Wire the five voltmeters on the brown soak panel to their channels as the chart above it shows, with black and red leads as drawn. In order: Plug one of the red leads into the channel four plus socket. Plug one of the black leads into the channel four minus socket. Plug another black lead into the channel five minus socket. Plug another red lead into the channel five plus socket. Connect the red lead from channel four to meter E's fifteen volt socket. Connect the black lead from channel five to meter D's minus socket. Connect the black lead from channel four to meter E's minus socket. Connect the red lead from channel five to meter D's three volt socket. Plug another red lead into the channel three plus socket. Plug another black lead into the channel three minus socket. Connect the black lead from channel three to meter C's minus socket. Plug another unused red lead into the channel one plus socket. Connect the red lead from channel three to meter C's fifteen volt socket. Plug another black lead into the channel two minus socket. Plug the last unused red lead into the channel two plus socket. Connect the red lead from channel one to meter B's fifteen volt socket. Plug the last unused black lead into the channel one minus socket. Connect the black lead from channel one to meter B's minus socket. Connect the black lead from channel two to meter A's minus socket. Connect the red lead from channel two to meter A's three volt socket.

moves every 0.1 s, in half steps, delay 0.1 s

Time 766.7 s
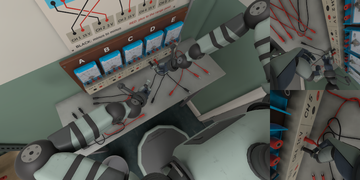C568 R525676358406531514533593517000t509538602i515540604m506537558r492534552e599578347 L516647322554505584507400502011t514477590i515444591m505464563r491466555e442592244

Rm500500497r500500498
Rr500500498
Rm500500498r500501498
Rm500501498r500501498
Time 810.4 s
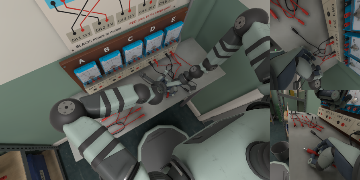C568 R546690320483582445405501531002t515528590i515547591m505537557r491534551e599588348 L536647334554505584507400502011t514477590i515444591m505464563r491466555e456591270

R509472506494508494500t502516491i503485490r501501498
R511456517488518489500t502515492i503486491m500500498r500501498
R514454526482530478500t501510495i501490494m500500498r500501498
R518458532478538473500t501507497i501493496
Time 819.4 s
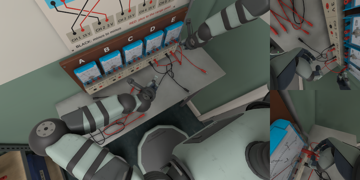C568 R560654380440571537580549534008t512525590i515551592m505538552r492536547e587545330 L524647327553505584507400502011t514477590i515444591m505464563r491466555e446591256

R527474452496486498500t502498501m500498506r500498505 L465498477
R511490443492472495500i500502500m500499506r500499505 L467500478
R496504448490458495500t502500500m500500505r500499504 L472500482
R484512456488450496500r500500503 L480500487
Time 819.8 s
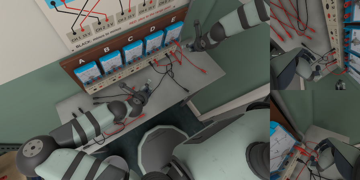C568 R565649371438573529577549541011t513522590i514556592m505536559r492534552e593538325 L516647322554505584507400502011t514477590i515444591m505464563r491466555e442591245

R478516462489446497500 L491500494
R478516464493446500500m500500501
R476516466496446500500 L500498500
R473518465497446502500
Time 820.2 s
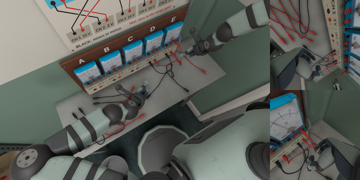C568 R560652362435576499559551563012t514522590i515556591m505536562r492534555e599539327 L513647321554505584507400502011t514477590i515444591m505464563r491466555e441591241

R471518466498446504500
R470520467499446506500
R469522465503446508500
R468522464506446510500
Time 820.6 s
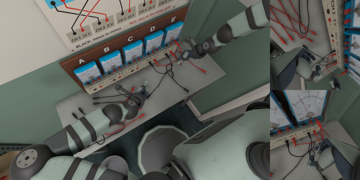C568 R554656354439574473530554579012t514522590i515557591m505536562r492534555e603543331 L513647321554505584507400502011t514477590i515444591m505464563r491466555e441591241

R468522464509448511500
R467522462510448512500
R464524461514450515500
R464526461517452515500
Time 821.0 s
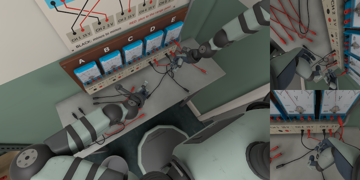C568 R547661346447572455493550586012t514522590i515557591m505536562r492534555e603550336 L513647321554505584507400502011t514477590i515444591m505464563r491466555e441591241

R460528459520452516500
R459528457523454518500
R458530456526456519500
R458532456529458520500
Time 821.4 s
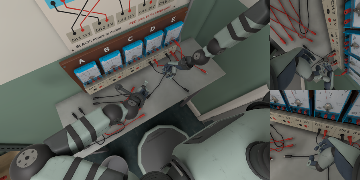C568 R539667337456573448458535584012t514522590i515557591m505536562r492534555e600560342 L513647321554505584507400502011t514477590i515444591m505464563r491466555e441591241

R456538452532462520500
R455540451534466521500
R461540456528476515500
R470536467520486509500
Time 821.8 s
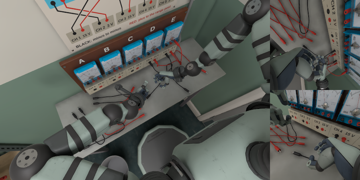C568 R530675328460579453433509573012t514522590i515557591m505536562r492534555e594575346 L513647321554505584507400502011t514477590i515444591m505464563r491466555e441591241

R483522480510492505500
hold
hold
hold
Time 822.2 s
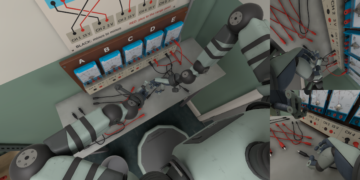C568 R525681324460581457427500568012t514522590i515557591m505536562r492534555e589583346 L513647321554505584507400502011t514477590i515444591m505464563r491466555e441591241

hold
hold
R504500500 L503500498
hold
hold
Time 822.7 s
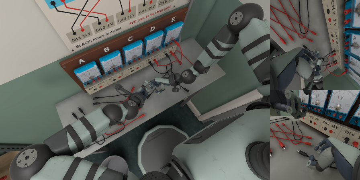C568 R526681324460581457427500569012t514522590i515557591m505536562r492534555e589583346 L513647321554505584507400502011t514477590i515444591m505464563r491466555e441591241

hold
R481520481 L502498499
R463540467502502499500
R466544469
